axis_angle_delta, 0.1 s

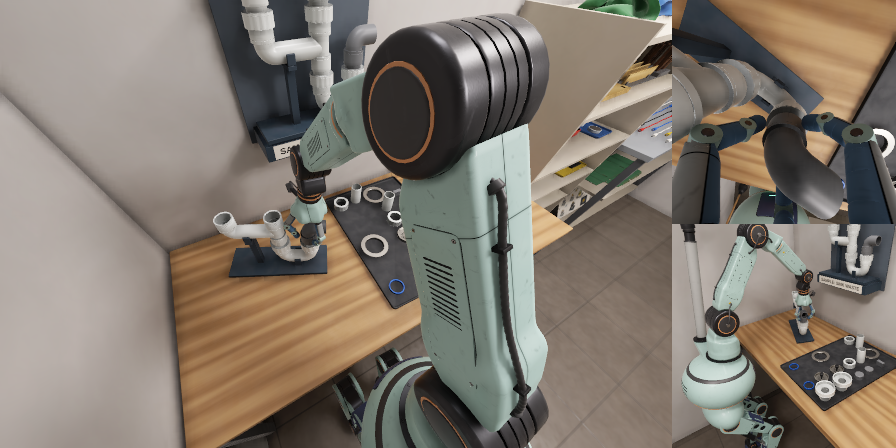R 448 53 153, 3 11 -99, -30 -95 -12, 49, tips 0 -32 145, 28 15 145, -29 16 146. Base. Camera 42 174 708, 56 -30 -78, -47 -88 0

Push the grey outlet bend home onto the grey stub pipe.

position: 0.0 0.0 0.2; rotation: 0.79 0.40 -0.46 0.1; gripper: 4.9; thumb: 0.0 -0.1 0.0; index: 0.0 0.0 0.0; middle: 0.0 0.0 0.0
base: 0.0 0.0 0.0
